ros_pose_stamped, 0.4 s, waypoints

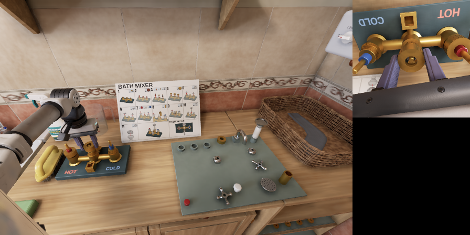R 465 562 994, 0 0 -100, -66 75 0, 41. Base. Head 28 37. Camera 247 41 1473, 70 37 -61, 47 -88 0
pose: {position: {x: 0.4645, y: 0.5617, z: 0.9944}, orientation: {x: 0.355, y: -0.935, z: 0.001, w: 0.002}}
gripper: {position: 0.0415}
base: {forward: 0.0000, left: 0.0000, turn_left: 0.000}
head: {pan: 0.487, tilt: 0.651}

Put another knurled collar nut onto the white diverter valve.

pose: {position: {x: 0.4641, y: 0.5618, z: 0.9912}, orientation: {x: 0.349, y: -0.937, z: -0.003, w: 0.000}}
gripper: {position: 0.0315}
base: {forward: -0.0001, left: 0.0000, turn_left: 0.000}
head: {pan: 0.486, tilt: 0.651}
